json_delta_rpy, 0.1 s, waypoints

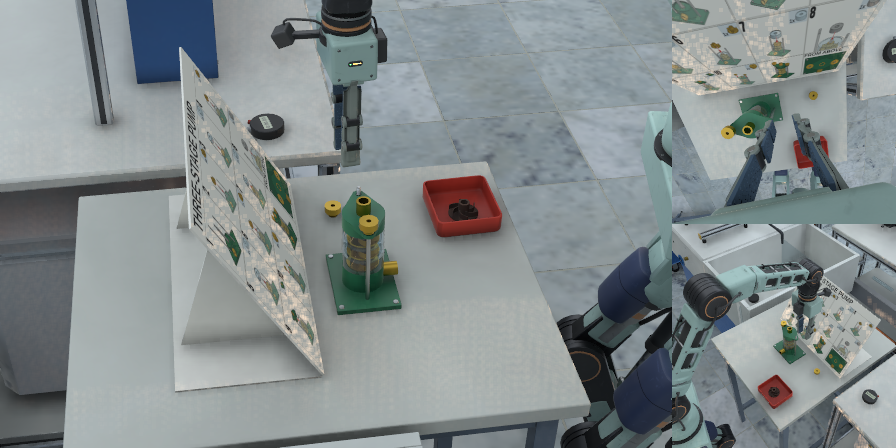R 553 132 193, 0 0 -100, 30 -95 0, 32. Base. Camera 466 1402 1059, 6 -78 -62, -100 -8 0

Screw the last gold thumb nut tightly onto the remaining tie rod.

{"arm": {"position": {"x": 20.8, "y": -63.3, "z": -37.3}, "rotation": {"roll": 0.0, "pitch": 0.1, "yaw": 21.3}, "grip": 0.25}, "base": {"forward": 0.1, "left": 0.1, "turn_left": 0.0}}
